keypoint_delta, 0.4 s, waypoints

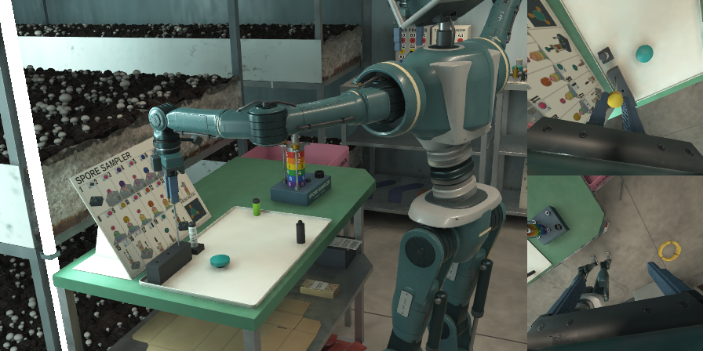R 454 337 2135, 0 100 0, 72 0 70, 110. L -267 598 1555, -1 100 0, 40 0 -92, 25. Base. Camera 1653, -2 34 94, 100 6 0

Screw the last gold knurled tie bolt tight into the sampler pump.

R500500500 L504422498508501511496501490 B500500500
